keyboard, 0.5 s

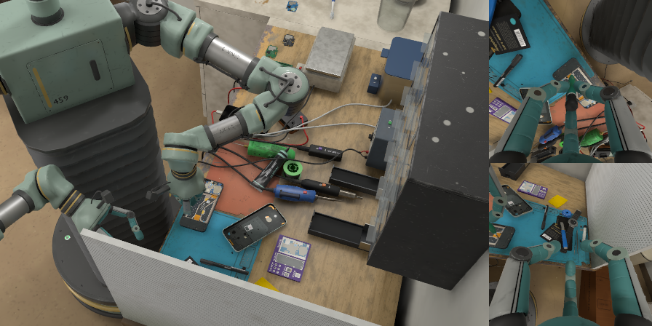R -250 1118 552, 78 50 -38, -51 15 -85, 36, tips 0 -26 146, 23 13 147, -22 12 146. L -127 1161 691, 0 100 0, -89 0 45, 7, tips 0 14 146, 10 -5 147, -8 -3 146. Base. Camera 1259, 1 82 58, 100 -1 0

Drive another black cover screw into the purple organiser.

L> a3 r2 s1 e58 z18 thumb 0 -4 -4 index -5 2 -6 middle 6 2 -7
